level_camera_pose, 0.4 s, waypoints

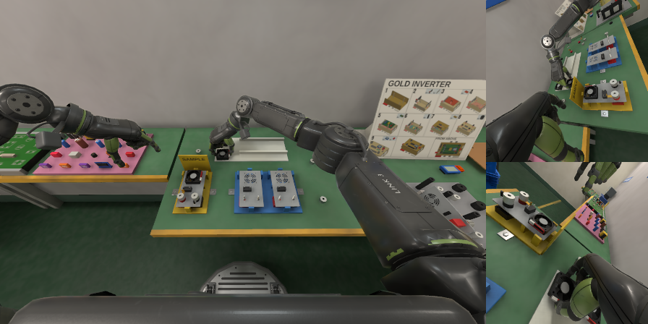R -84 484 451, 0 100 0, -100 0 -6, 29, tips 15 15 124, 15 75 125, 6 43 68, -9 40 61, -21 39 55. L -302 353 319, 0 100 0, -81 0 -58, 59, tips 15 4 124, 15 -97 125, 7 -44 74, -10 -40 66, -21 -39 59. Base. Head 0 50. Camera 500, 0 77 64, 100 0 0
R479621363500600500400500494029t500500500i500500500m500500500r500500500l500500500 L425588330500600500419500442059t500500500i500500500m500500500r500500500l500500500 B500500500 E500500

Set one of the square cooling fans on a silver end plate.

R485615359500600501400500495014t501508499i501492499m500500497r500501497l500501498 Lt500501500
